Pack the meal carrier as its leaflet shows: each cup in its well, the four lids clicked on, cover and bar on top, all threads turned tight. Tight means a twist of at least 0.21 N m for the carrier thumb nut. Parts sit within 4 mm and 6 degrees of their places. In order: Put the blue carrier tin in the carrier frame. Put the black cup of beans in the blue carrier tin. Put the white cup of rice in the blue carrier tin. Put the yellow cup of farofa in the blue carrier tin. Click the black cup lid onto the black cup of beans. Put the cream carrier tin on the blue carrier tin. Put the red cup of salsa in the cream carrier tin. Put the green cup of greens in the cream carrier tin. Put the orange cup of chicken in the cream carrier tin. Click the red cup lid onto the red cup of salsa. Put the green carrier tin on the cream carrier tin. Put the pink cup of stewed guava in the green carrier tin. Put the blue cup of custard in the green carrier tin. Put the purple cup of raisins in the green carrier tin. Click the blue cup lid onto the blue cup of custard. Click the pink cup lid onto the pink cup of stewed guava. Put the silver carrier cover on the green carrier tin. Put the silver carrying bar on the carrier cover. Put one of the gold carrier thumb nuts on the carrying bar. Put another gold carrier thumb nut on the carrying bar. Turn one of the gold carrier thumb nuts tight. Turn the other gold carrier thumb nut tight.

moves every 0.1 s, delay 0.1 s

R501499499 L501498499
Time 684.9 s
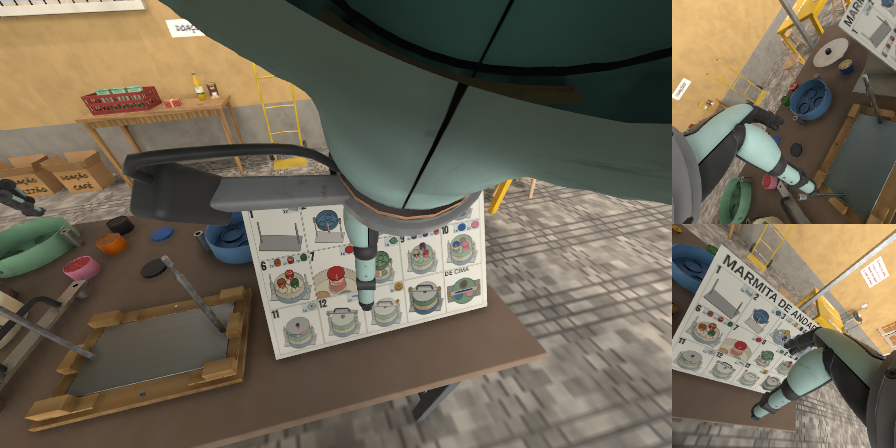C540 R504545290500600500516499599081t513490603i518589604m503590605e575498262 L398541297500600500484500401081t513510603i518411604m503410605e362546231 E510522

hold
R500499497499500502500 L501498498
R499501495497500504500e503502501
R499503493494500506500e505502500
R498504490491500508500e508504500
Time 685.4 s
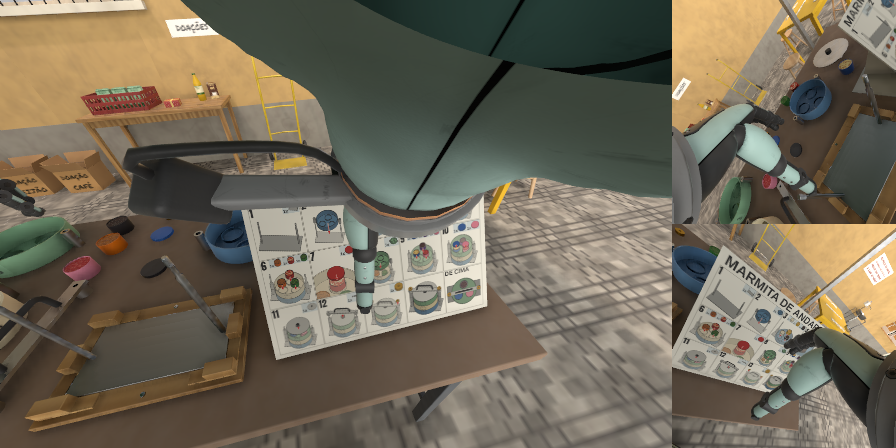C540 R503546289498600498516502599081t513490603i518589604m503590605e576499262 L398541297500600500484500401081t513510603i518411604m503410605e362546231 E510522

R496504487489501511500e510505500
R493503485487502514500e512506500
R491501482484503517500e513506499
R490499478481505521500e516509499
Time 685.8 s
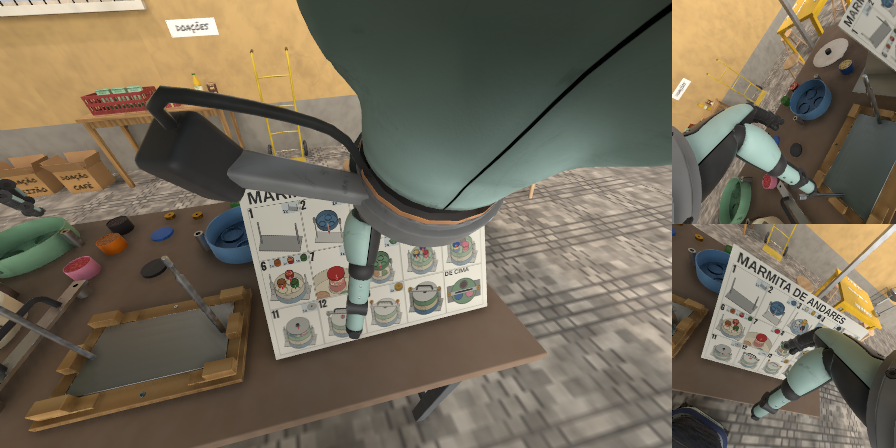C540 R500548284482597482515521597081t513490603i518589604m503590605e580500261 L398541297500600500484500401081t513510603i518411604m503410605e362546231 E510522

R488495476478507524500e519510498
R486489475475509526500e520510497
R485481476472512529500e522512496
R485472479469515531500e522513495
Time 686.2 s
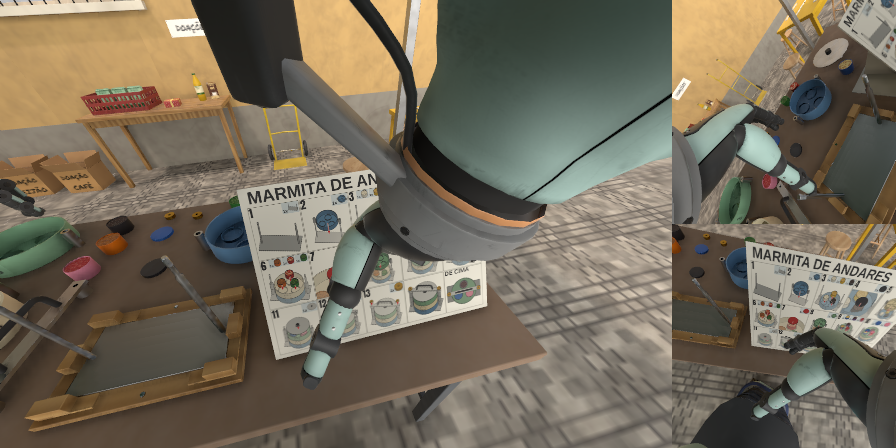C540 R493546273448574458511555583081t513490603i518589604m503590605e588504260 L398541297500600500484500401081t513510603i518411604m503410605e362546231 E510522

R486463484466518533500e523513493
R490454492463521534500e523514492
R496448503460524535500e524516491
R503445516456526536500e524516489
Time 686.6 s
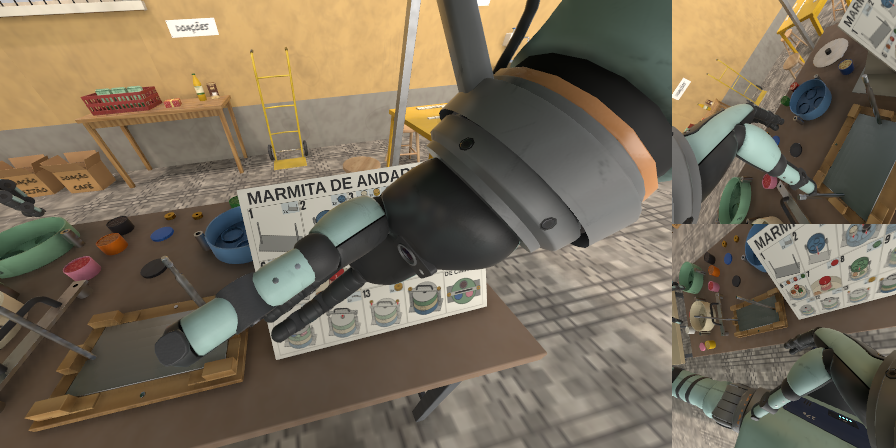C540 R486529266413516454493589544081t513490603i518589604m503590605e597508256 L398541297500600500484500401081t513510603i518411604m503410605e362546231 E510522

R513446529453529536500e524516487
R525452541451531535500e523517486
R537461550449532535500e522516484
R548474555448532534500
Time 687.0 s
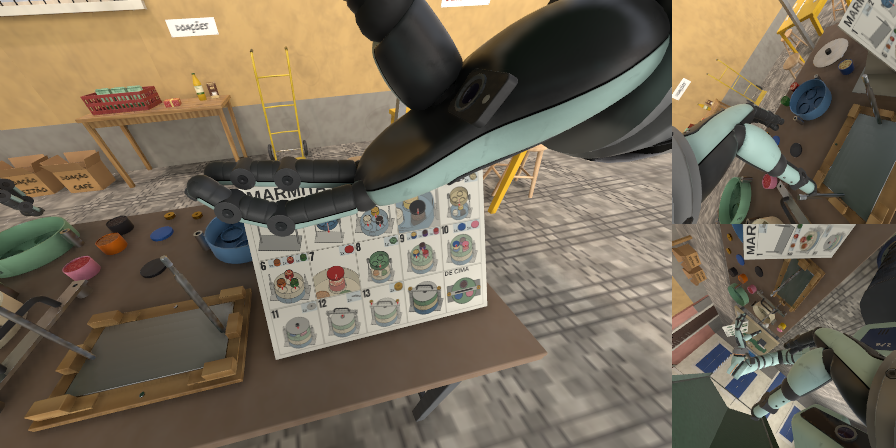C540 R490504280413452508451587491081t513490603i518589604m503590605e607514249 L398541297500600500484500401081t513510603i518411604m503410605e362546231 E510522

R556488554449532532500
R562501548450532531500e519512478
R569513541451532530500e517512476
R582519536453535531500e517511471
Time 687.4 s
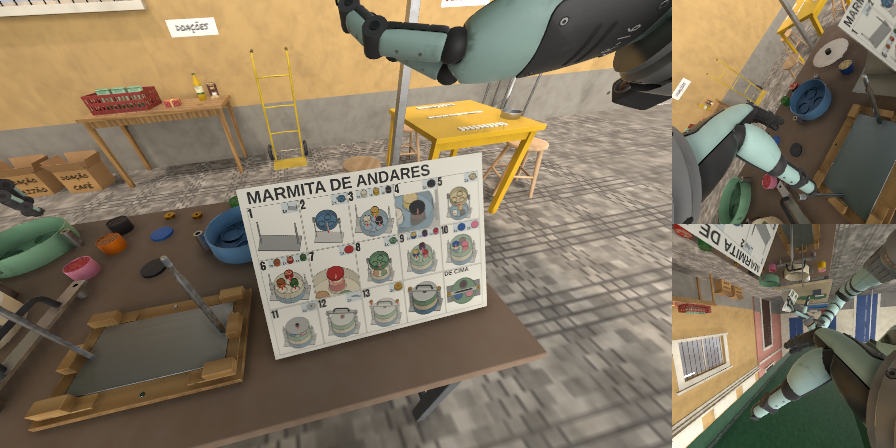C540 R515498306461456581410535476081t513490603i518589604m503590605e616519240 L398541297500600500484500401081t513510603i518411604m503410605e362546231 E510522

R597519528455539535500e516510465
R604520513458541536500e514509462
R601525496461540535500e511509462
R589527480464537534500
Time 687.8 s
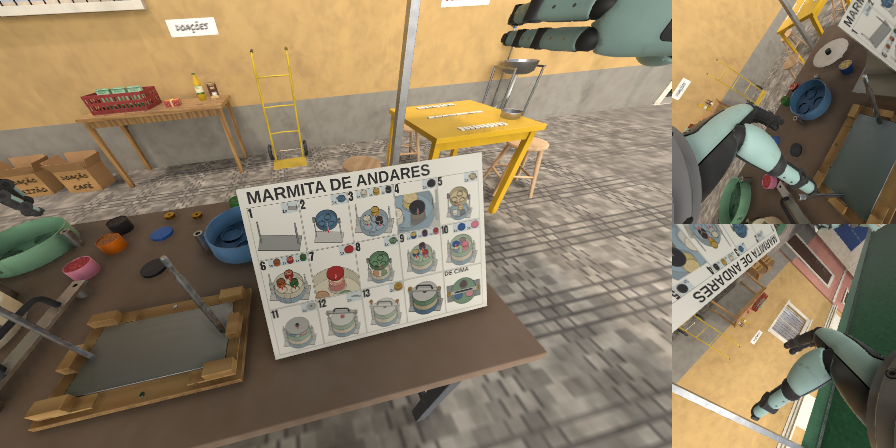C540 R557509319522517596405483525081t513490603i518589604m503590605e623524225 L398541297500600500484500401081t513510603i518411604m503410605e362546231 E510522

R575528468467534533500
R562526461470531531500
R550522458473527529500
R539518456476524526500
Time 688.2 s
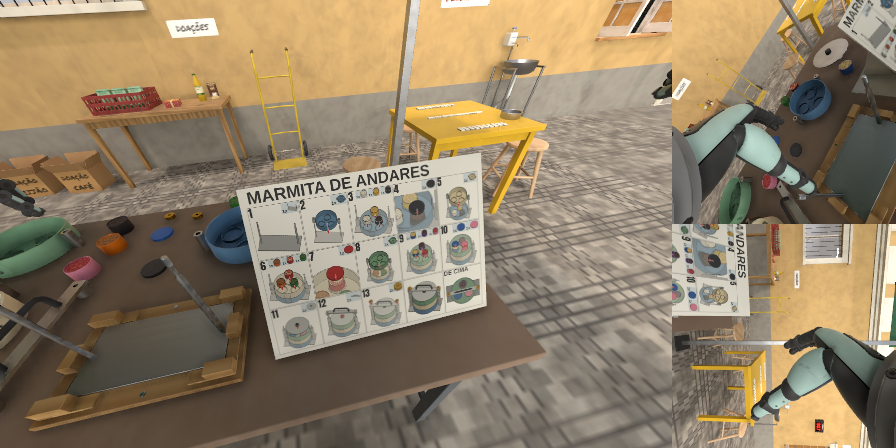C540 R591524306538574556445470578081t513490603i518589604m503590605e625527208 L398541297500600500484500401081t513510603i518411604m503410605e362546231 E510522

R529514457479521523500
R522509459482517520500
R516506463484514517500
R511503468487511514500e496499485
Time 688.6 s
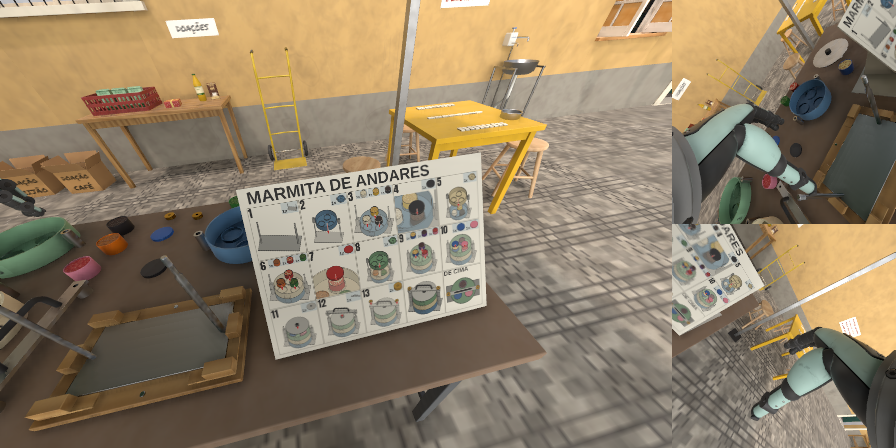C540 R604531287519596520481484597081t513490603i518589604m503590605e625530197 L398541297500600500484500401081t513510603i518411604m503410605e362546231 E510522

R508501473490509511500
R506500479492507508500
R504499485495504505500
R502499491497502503500
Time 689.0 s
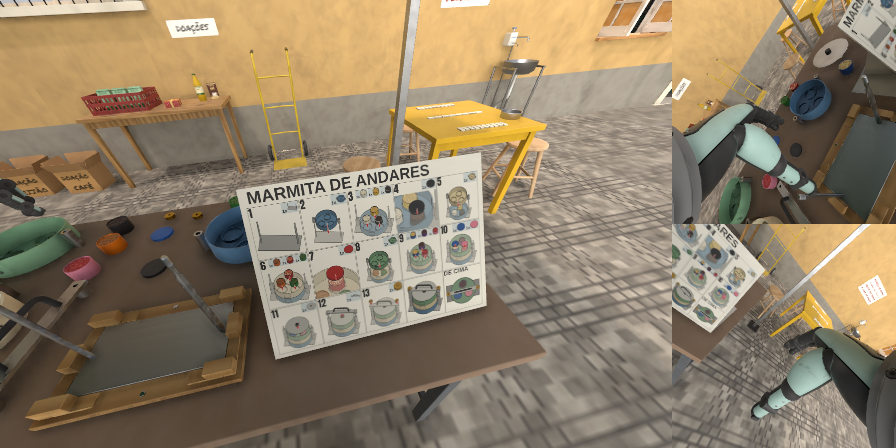C540 R608533275503600503497497600081t513490603i518589604m503590605e623530191 L398541297500600500484500401081t513510603i518411604m503410605e362546231 E510522

R501499496
hold
hold
hold
hold
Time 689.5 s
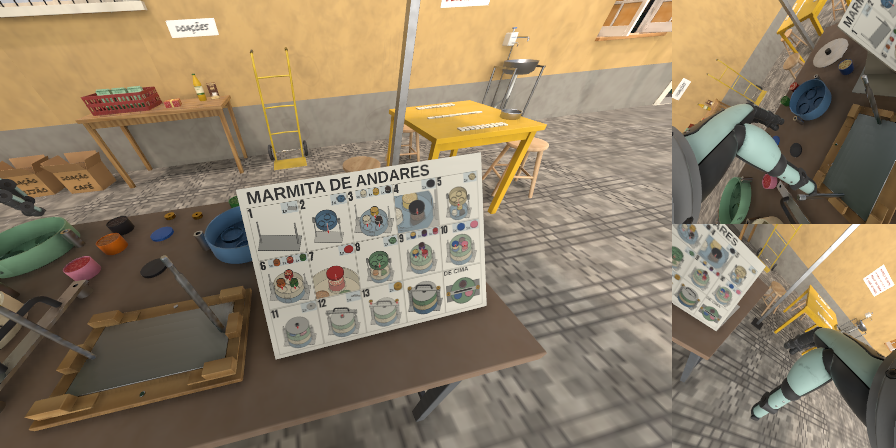C540 R608533272500600500498500600081t513490603i518589604m503590605e622530189 L398541297500600500484500401081t513510603i518411604m503410605e362546231 E510522

R500498498
hold
R500498498
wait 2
R500498499
R500494498e498492498 L500494498e500495498
R499486497e495478491 L500486497501500500500e499486495
R499479496501500500500e493466487 L499479496e499476492
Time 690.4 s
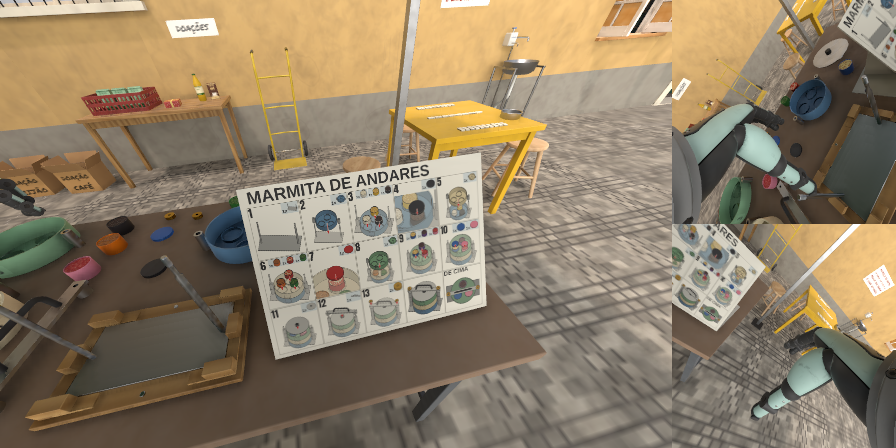C540 R608533272500600500498500600081t513490603i518589604m503590605e622529189 L398540297500600500484500401081t513510603i518411604m503410605e362546231 E510522

R499474495e493462488 L499475495501500500500e499470492
R500471497e495463494 L500472497e500469495
R500475500e497468496 L500474500e500471496
R500480501e499473496 L500479501e500474496
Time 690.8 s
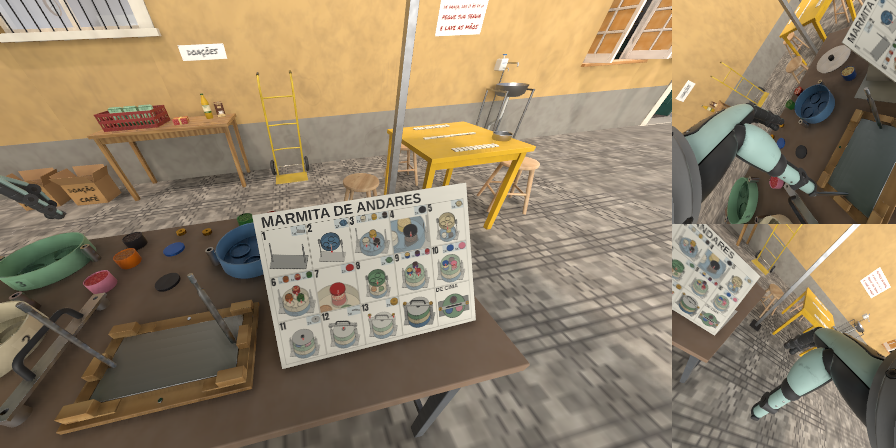C537 R609534278500600501499499600081t513490603i518589604m503590605e620526192 L400542304500600501483501401081t513510603i518411604m503410605e363546236 E510522

R500480500e499474496 L501481500e499476495
R500479499e499474497 L500479499e499475495
R500479499e500475498 L500479498e500475496
R500480500e501476499 L500480499e500475496
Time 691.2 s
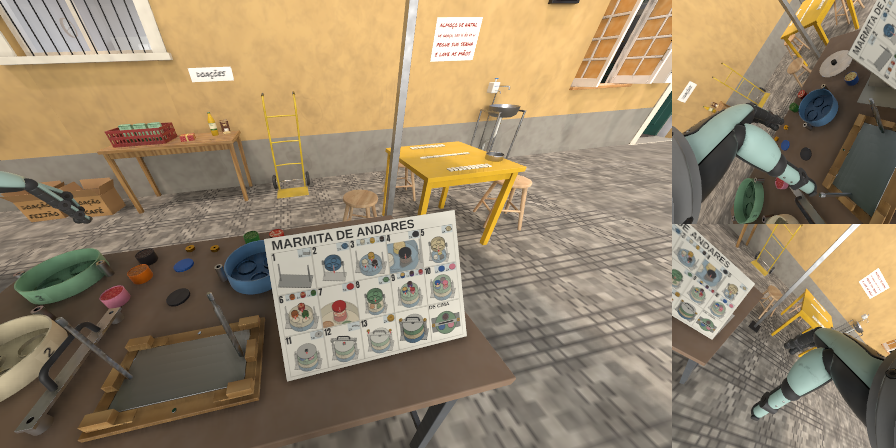C534 R610537285500600501499499600081t513490603i518589604m503590605e621526197 L401545312500600501483501401081t513510603i518411604m503410605e364547241 E510522

R500480501e501476500 L500479500500500500500e500474497
R500481501e501477500 L500480501e500475497
R501485501e500477499 L500484501500500500500e499477497
R501491501500500500500e499480498 L500491501e499484497
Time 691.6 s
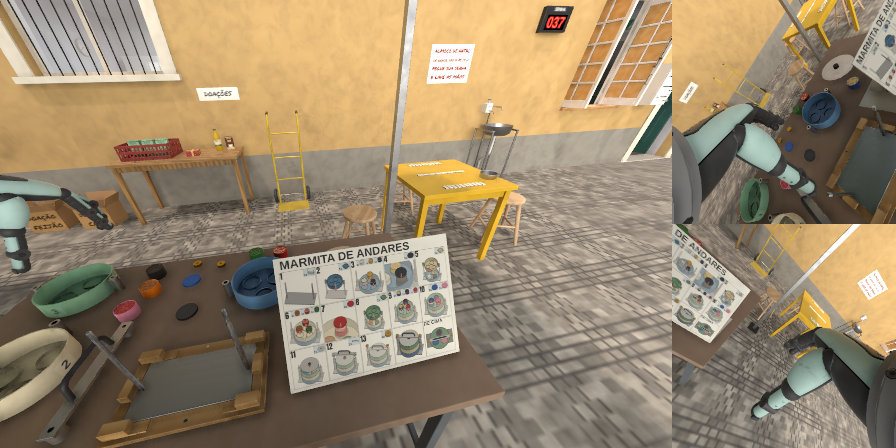C531 R612540292500600500499500600081t513490603i518589604m503590605e622527203 L402548319500600501483501401081t513510603i518411604m503410605e365547247 E510522

R500497500e499489499 L500497500500500500500e500494500
Re499498501
hold
hold
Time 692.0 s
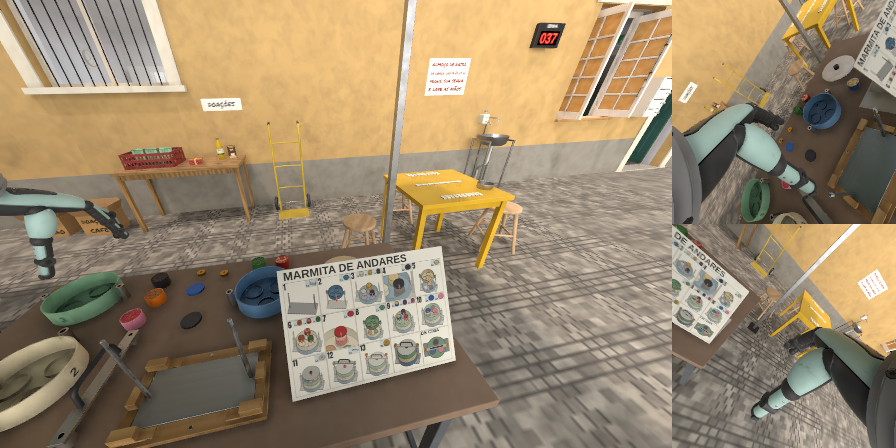C530 R612544296500600500499500600081t513490603i518589604m503590605e622527206 L403552323500600500483500401081t513510603i518411604m503410605e365549249 E510522

hold
E505503
L500498498 E526513
E558529
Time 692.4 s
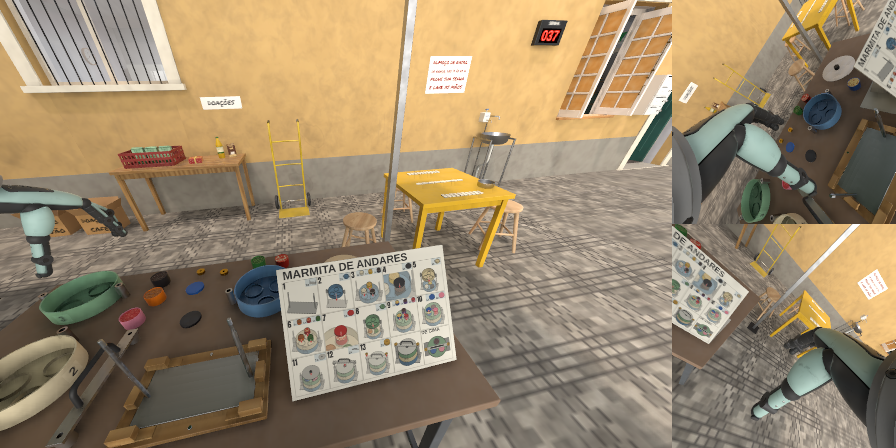C530 R613543295500600500500500600081t513490603i518589604m503590605e622527204 L403551323500600500483500402081t513510603i518411604m503410605e365549249 E510522

E590545
E611555
E615557
E600550
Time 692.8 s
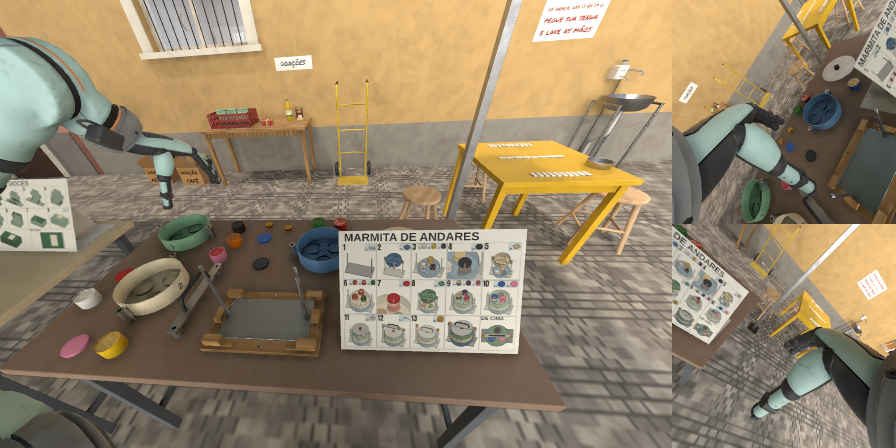C538 R627541256500600500531500595081t513490603i518589604m503590605e607524167 L438548349500600500452500412081t513510603i518411604m503410605e378546291 E529531

E569535
hold
hold
hold
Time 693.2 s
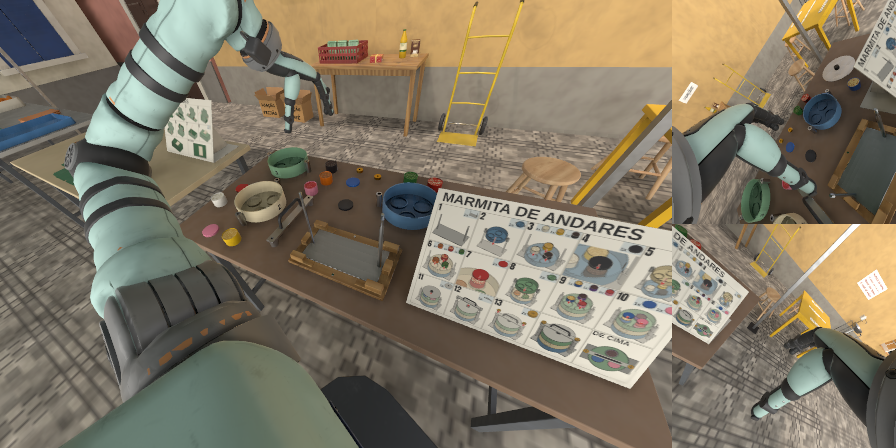C546 R628538211500600500562500578081t513490603i518589604m503590605e579521134 L483546363500600500425500434081t513510603i518411604m503410605e407543330 E549541

hold
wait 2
R499499499
R499505499
R499514499499501500500
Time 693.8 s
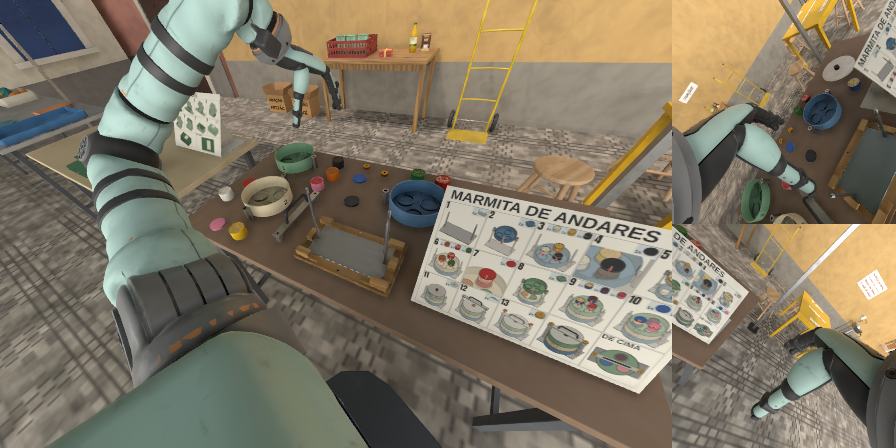C547 R628538208500600500564500577081t513490603i518589604m503590605e577521133 L485545364500600500424500435081t513510603i518411604m503410605e408543332 E550542

R499527498
R499538498
R499543498
R499542499
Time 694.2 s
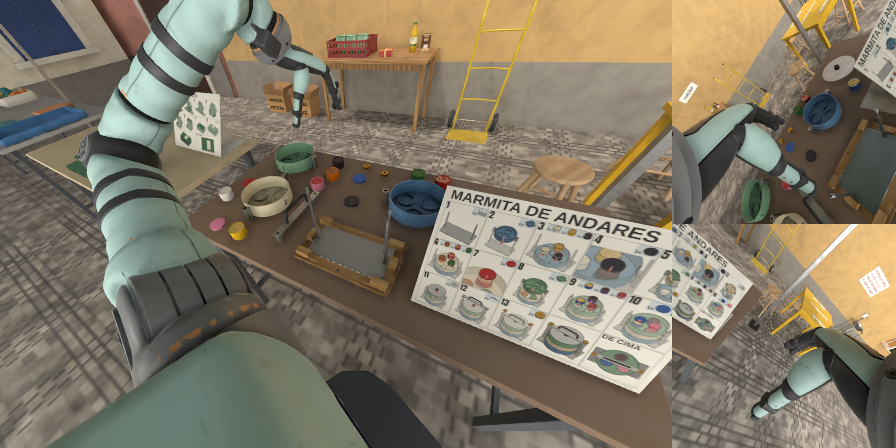C547 R628550208500600499564500577081t513490603i518589604m503590605e573519131 L485545364500600500424500435081t513510603i518411604m503410605e408543332 E550542

R499532499
R499518499
R499507499
R499501499
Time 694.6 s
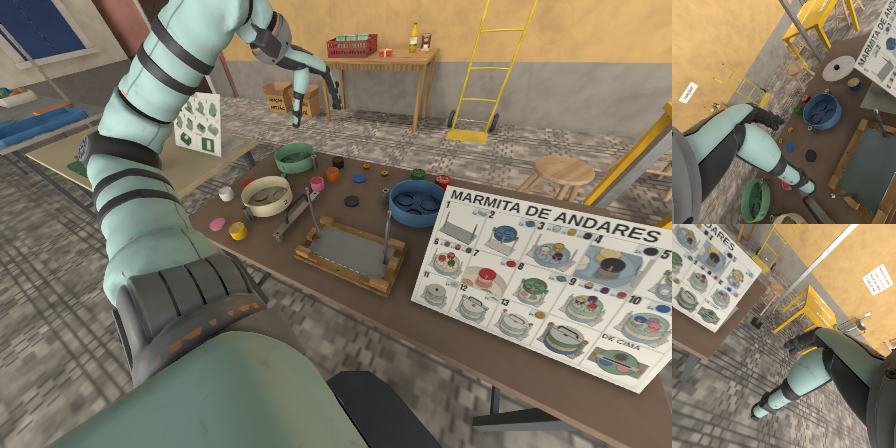C547 R628564208500600500564500577081t513490603i518589604m503590605e571519130 L485545364500600500424500435081t513510603i518411604m503410605e408543332 E550542

hold
hold
B503501504
B513505516
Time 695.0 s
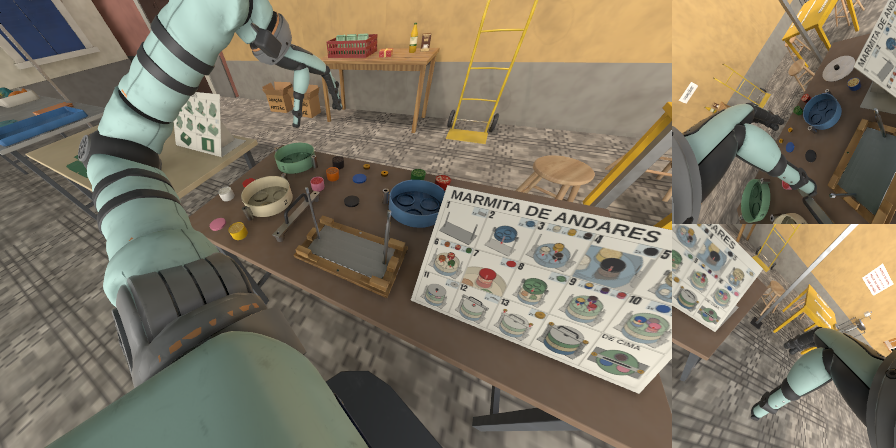C547 R628565208500600500564500577081t513490603i518589604m503590605e571519130 L485545364500600500424500435081t513510603i518411604m503410605e409543332 E550542

B525510533
B537515547
B545519558
B550522564
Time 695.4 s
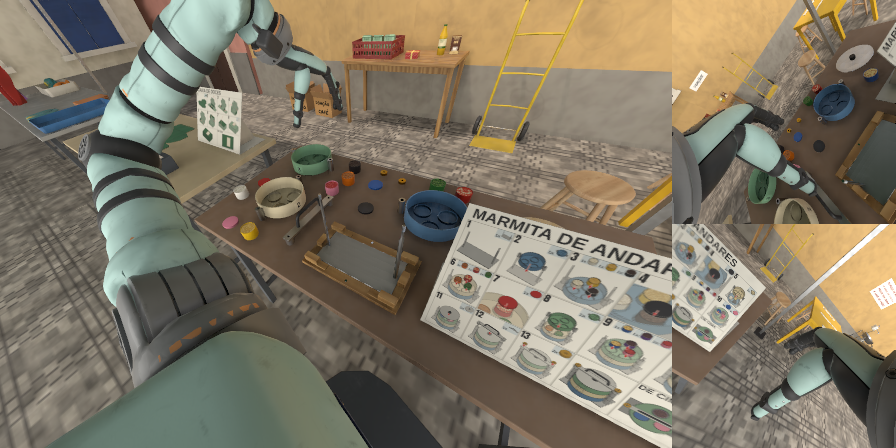C547 R628565209500600500564500577081t513490603i518589604m503590605e569519128 L485545364500600501424500435081t513510603i518411604m503410605e410543333 E550542

B551522566
B547520561
B539517552
B529513538
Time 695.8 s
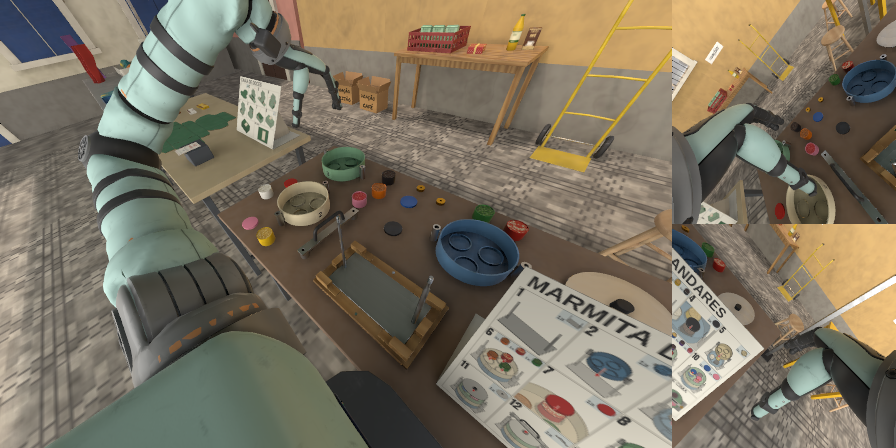C547 R627565208500600499564501577081t513490603i518589604m503590605e567519125 L484546363500600500424500435081t513510603i518411604m503410605e408543330 E550542

B517507522
hold
hold
hold
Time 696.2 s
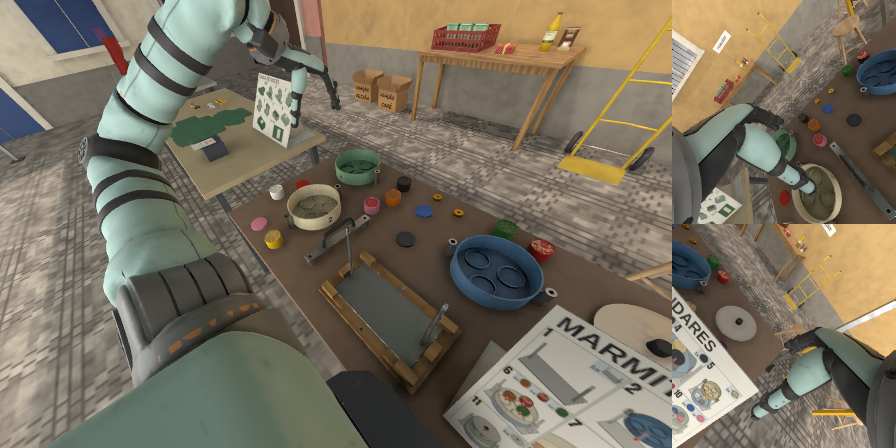C547 R627565207500600499564501577081t513490603i518589604m503590605e570518129 L484546363500600500424500435081t513510603i518411604m503410605e408543330 E550542

hold
hold
hold
hold
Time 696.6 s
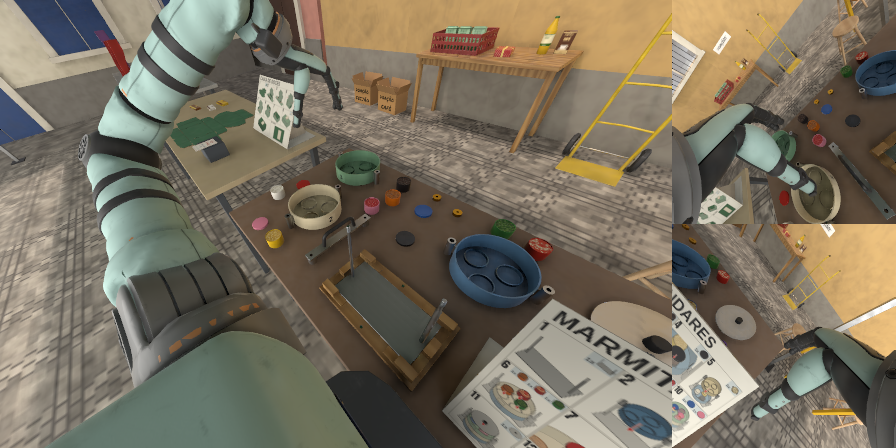C547 R628565208500600500564501577081t513490603i518589604m503590605e571519130 L485546364500600500424500435081t513510603i518411604m503410605e408543332 E550542

hold
hold
hold
E494500
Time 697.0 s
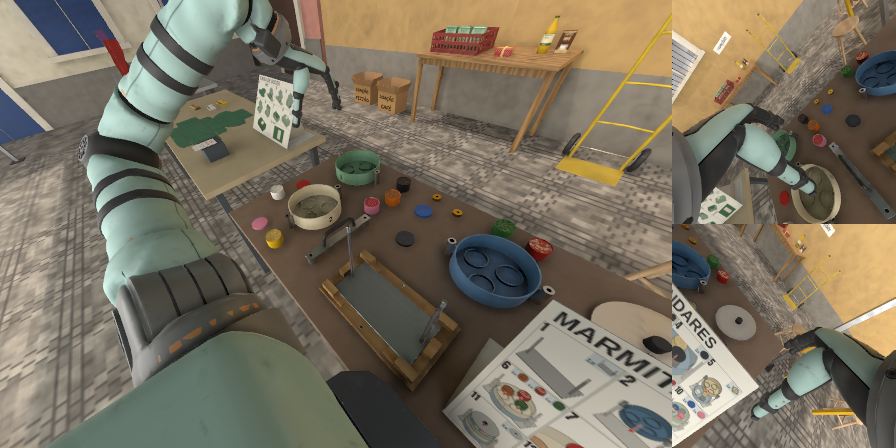C547 R628565208500600500564500577081t513490603i518589604m503590605e571519130 L485545364500600500424500435081t513510603i518411604m503410605e408543332 E550542

E473501
E441501
E407502
E382502
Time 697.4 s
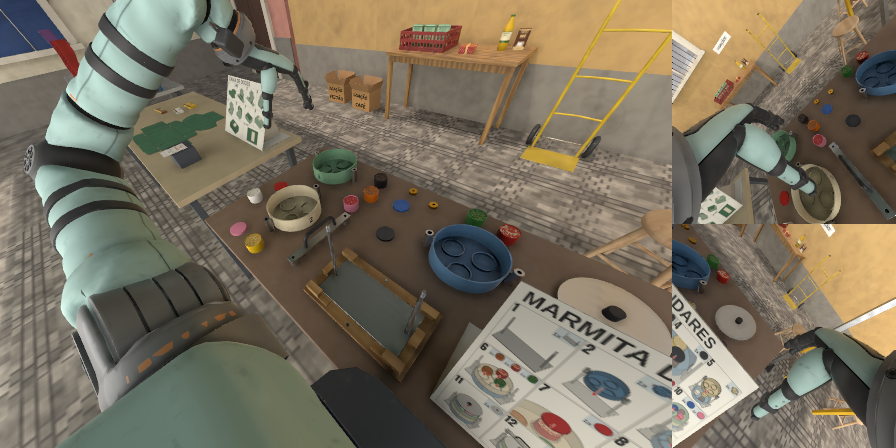C548 R630565228500600499552500586081t513490603i518589604m503590605e586518142 L465545360500600500434500425081t513510603i518411604m503410605e394542317 E541542

E371503
E377503
E397502
E431501
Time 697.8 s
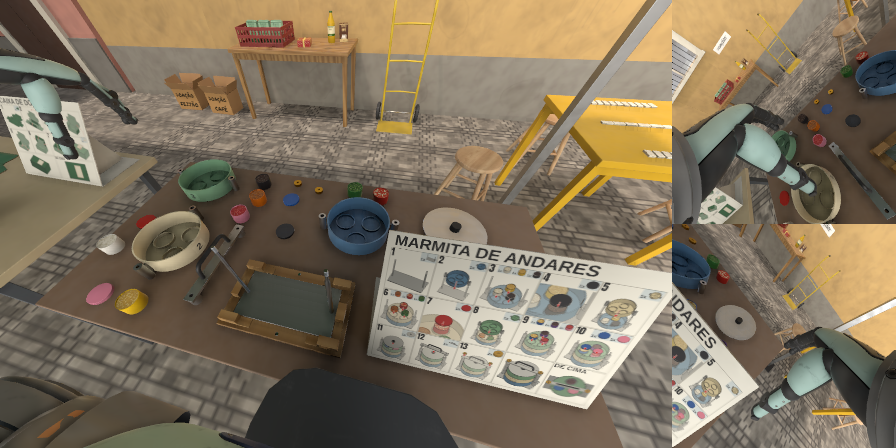C551 R613564296500600500501500600081t513490603i518589604m503590605e619518200 L404544325500600500482500402081t513510603i518411604m503410605e365542252 E510543

hold
hold
hold
hold
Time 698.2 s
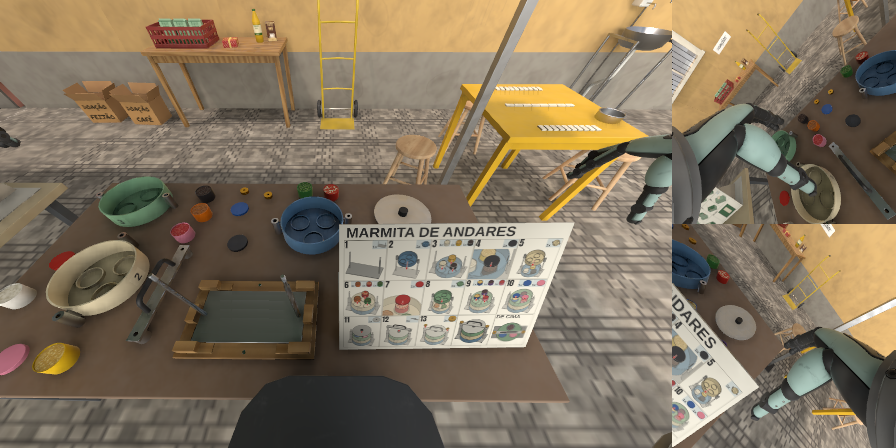C551 R600564315500600500483500599081t513490603i518589604m503590605e623518222 L389544308500600500499500400081t513510603i518411604m503410605e364542229 E500543

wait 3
L500499499
L498502499499502501500
L496508499498505502500
L494514499497508502500e498511501
L492520499496512503500e498514503
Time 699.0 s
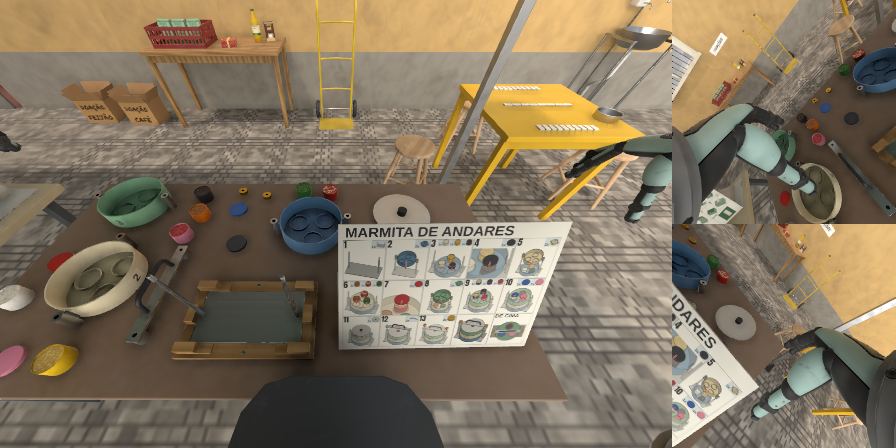C551 R600564316500600500483500599081t513490603i518589604m503590605e622518222 L388546307498600498496498400081t513510603i518411604m503410605e363543228 E500543

L491527499495516504500e498517503
L492533500494520504500e498520505
L495538502493524504500e498524509
Re500500502 L500544505494529503500e499527513
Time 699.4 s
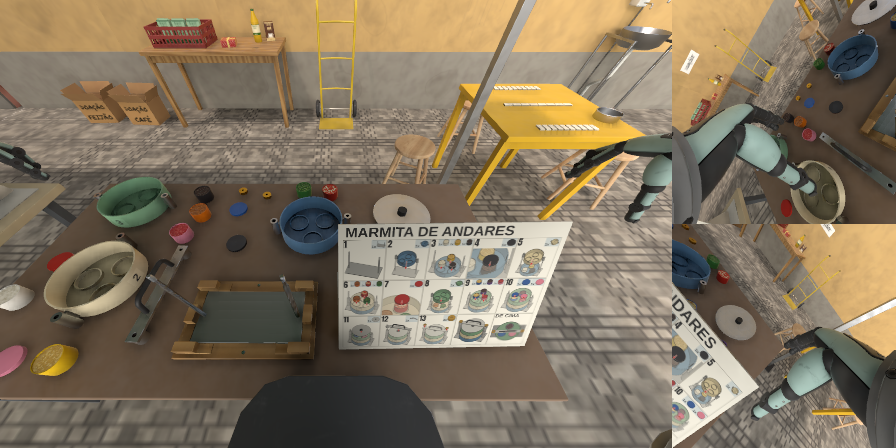C551 R600564316500600500483500599081t513490603i518589604m503590605e623518222 L384559307492599492473490404081t513510603i518411604m503410605e363550229 E500543

L507549507495534502500e501529515
L514551510496538501500e503532521
L523552515498541498500
L535552520500541494500
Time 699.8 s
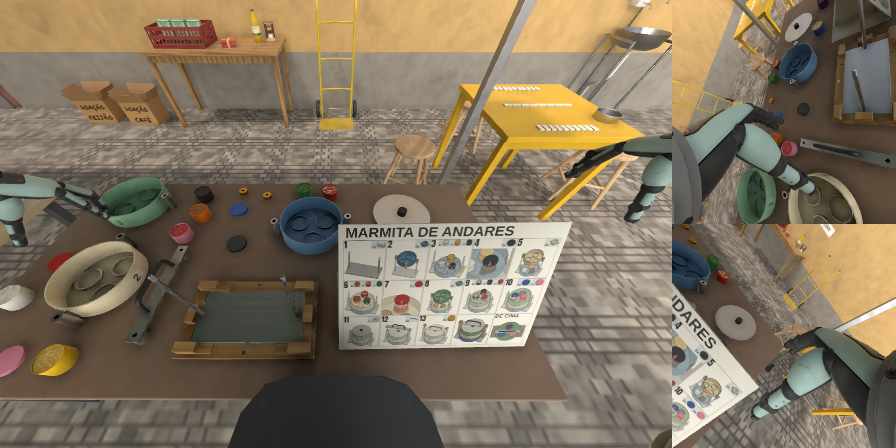C551 R600564316500600500483500599081t513490603i518589604m503590605e623518222 L386580311483598490430481431081t513510603i518411604m503410605e363563237 E500543

L546549525502540491500e515534540
L558545529503538489500e521531547
L570539530504537489500e528526553
L579533529504537490500e534519558
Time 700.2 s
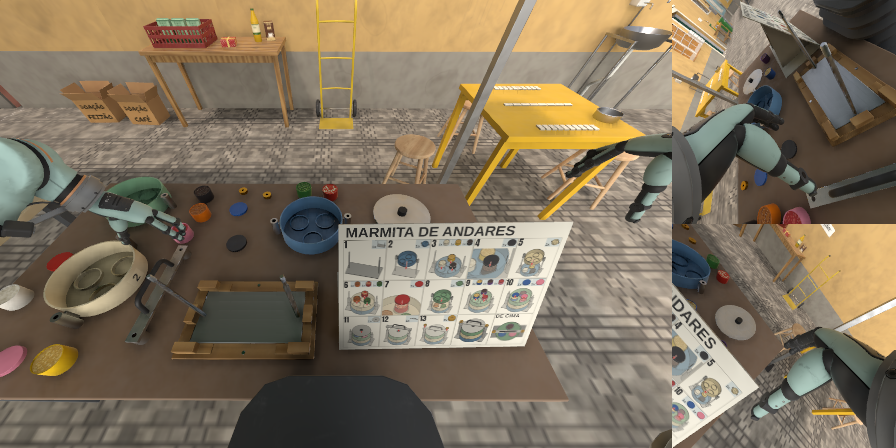C551 R600564316501600500483500599081t513490603i518589604m503590605e623518222 L406603322492600499402492485081t513510603i518411604m503410605e370577255 E500543

L584526524505537492500e539510559
L583521518506537495500e543501557
L579516512507537498500e546492553
L572512506508535501500e547486548
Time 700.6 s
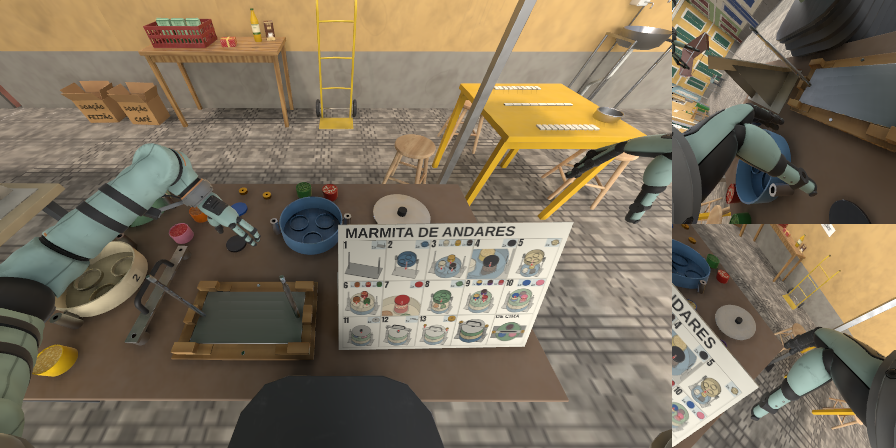C551 R600564315500600500483500599081t513490603i518589604m503590605e622518221 L442616333504600505409502542081t513510603i518411604m503410605e386582280 E500543

L562509503508533504500e547480542
L550508502508531506500e546476535
L539506502508528507500e543474528
L530503502508525507500e538474521
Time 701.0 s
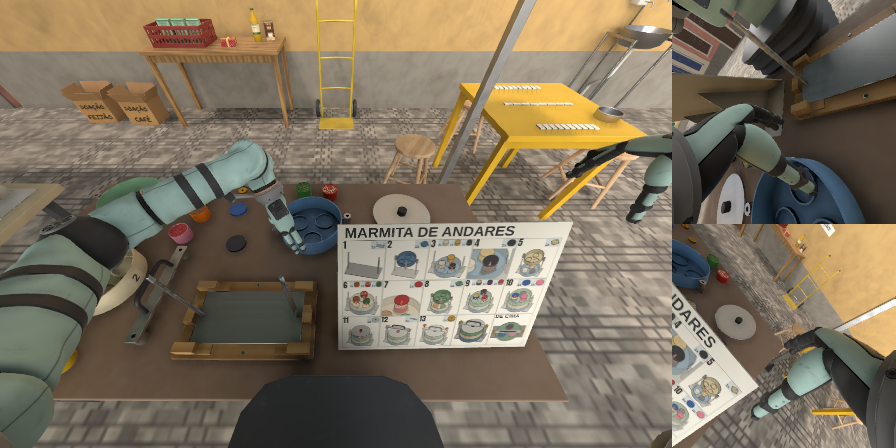C551 R600564315500600500483500599081t513490603i518589604m503590605e622517221 L470622336503599513442491581081t513510603i518411604m503410605e407573299 E500543

L521502503508521508500e534476516
L514500504507517508500e529479511
L509498504506513506500e523483508
L505497503505510505500e517487505
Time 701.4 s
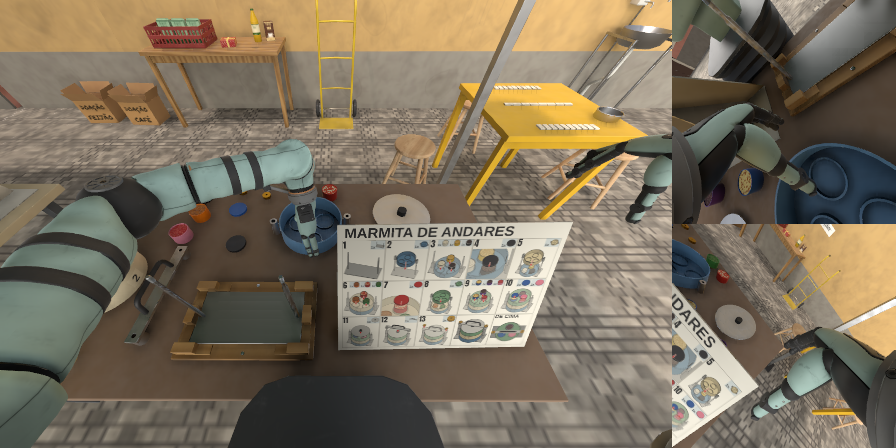C551 R600564315500600500483500599081t513490603i518589604m503590605e622517221 L480624338498597524474476594081t513510603i518411604m503410605e422563307 E500543

L502498502503506503500e512492503
hold
L500499499
L499499499500500500500
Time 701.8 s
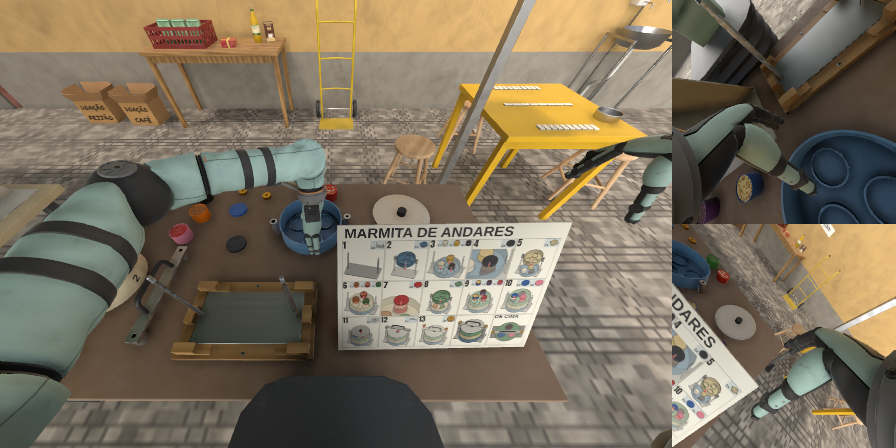C551 R600564315500600500483500599081t513490603i518589604m503590605e622518221 L482624340496596529485471595081t513510603i518411604m503410605e427559308 E500543

L499498499
Lm500501500
Lt500494501i500506501m500506500
L499500499t500489501i500511501m500512500
L499501499t500489501i500512501m500512500
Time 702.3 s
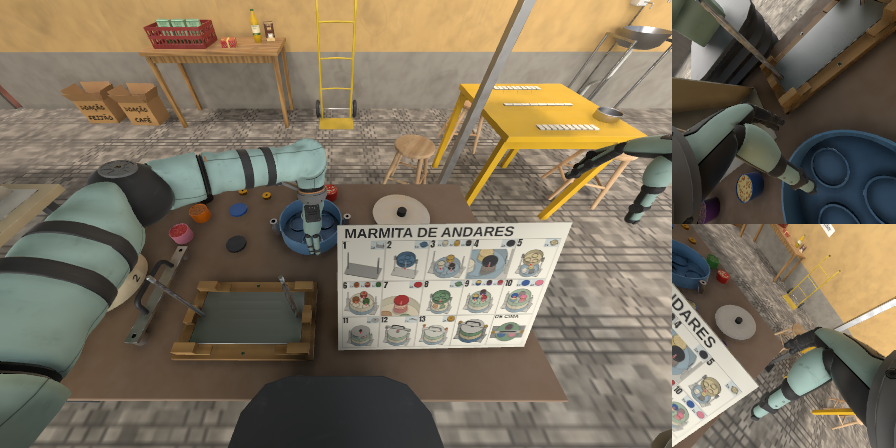C551 R600564315500600500483500599081t513490603i518589604m503590605e622518221 L482624340495596529485471595080t513507604i518415605m503414605e427559308 E500543

L499501498t500488500i500511500m500512500
L499502498t500489500i500511500m500512500
L499502499t500488500i500511500m500512500
L499502499t500488500i500511500m500512500
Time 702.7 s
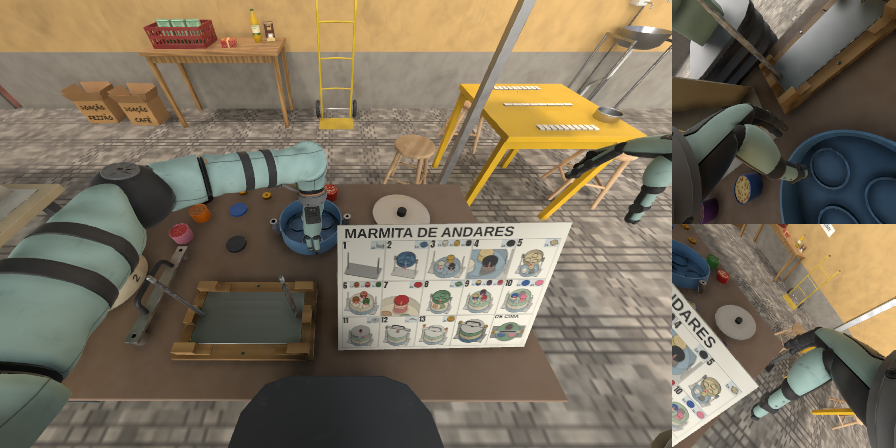C551 R600564315500600500483500599081t513490603i518589604m503590605e622518221 L482625340495596529485471595051t513493605i518430606m504430605e427559308 E500543

L499501498t500489500i500512500m500512500
L499501498t500490500i500506500m500505500
L499502499t500497500i500506500m500505500
L499502499t500497500m500503500
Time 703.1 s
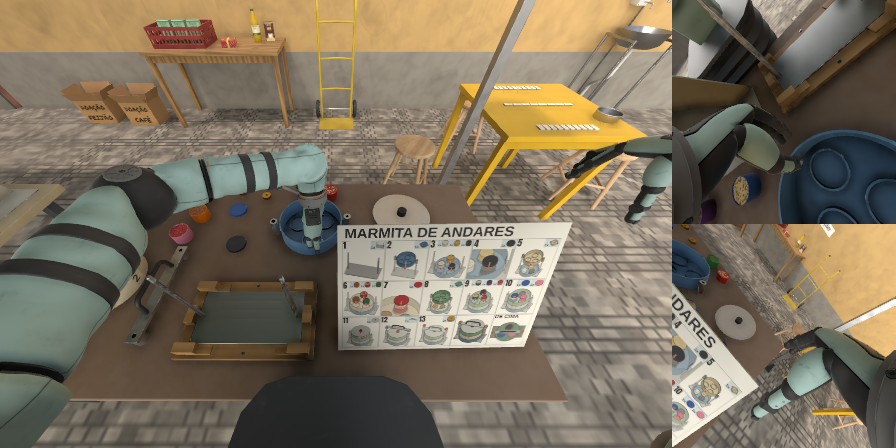C551 R600564315500600500483500599081t513490603i518589604m503590605e622518221 L482626339495596529485471595027t513480605i518441606m504441605e427560308 E500543

L499501498t500497499i500504499
L499501498t501488497i500509498m500504499
L499501499t500497499i500502499m500501499
L499501499t500494499i500504499m500503499
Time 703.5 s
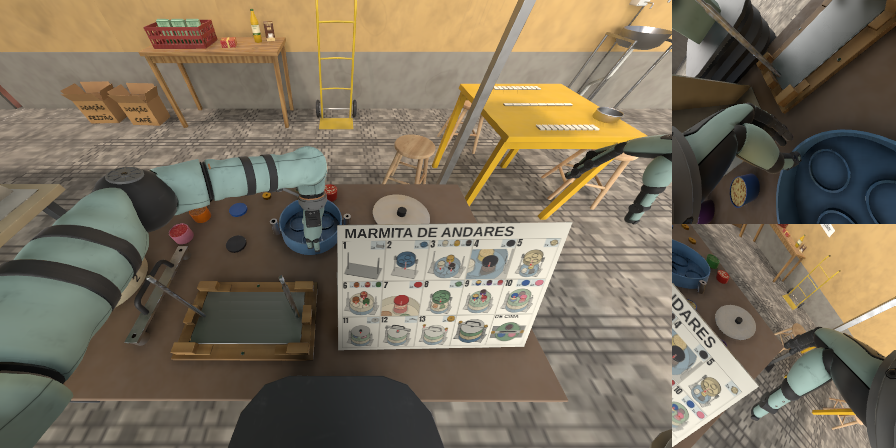C551 R600564315500600500483500599081t513490603i518589604m503590605e622518221 L482628339495596529485471595015t513474603i518448604m504445605e427561308 E500543

L499502498t499504501i500495501m500499500
L499502498i500496501
L499502499m500498501
L499502499t500502501
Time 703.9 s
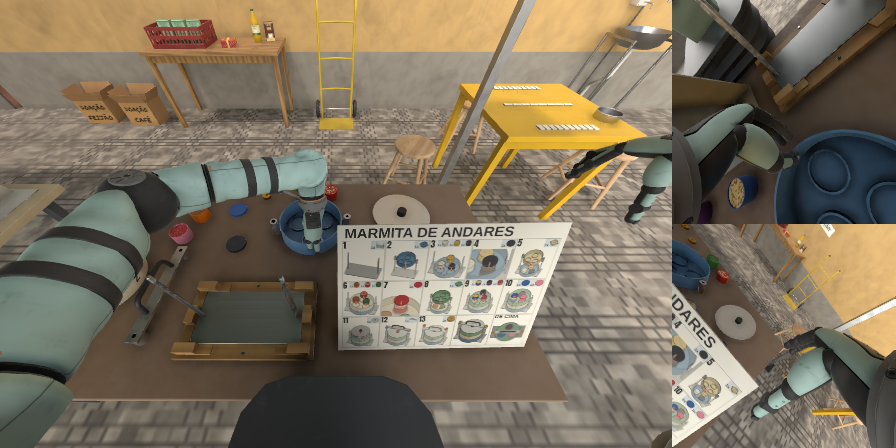C551 R600564315500600500483500599081t513490603i518589604m503590605e622518221 L482629339495596529485471595018t513476604i518445605m504445605e427562308 E500543

L499501498501500500500
L499501498
L499502499
L500502499
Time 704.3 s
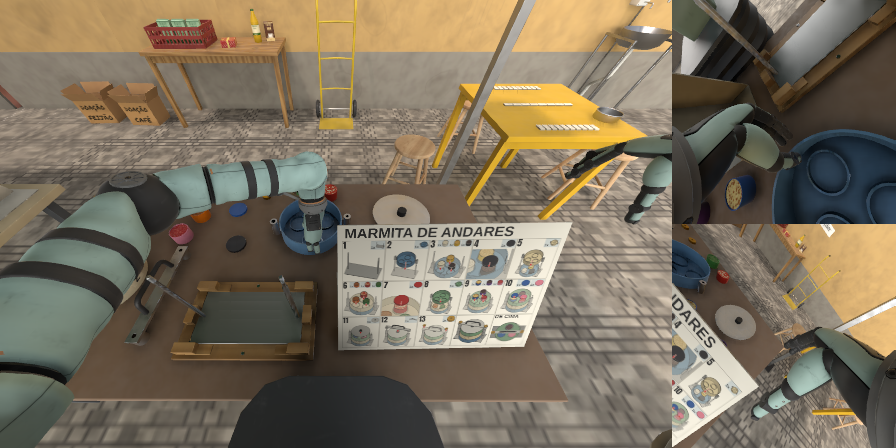C551 R600564315500600500483500599081t513490603i518589604m503590605e622518221 L482630339495596529485470594020t513477605i518444605m504444605e427563308 E500543

L500501499
L499501498
L499502498
L499507499
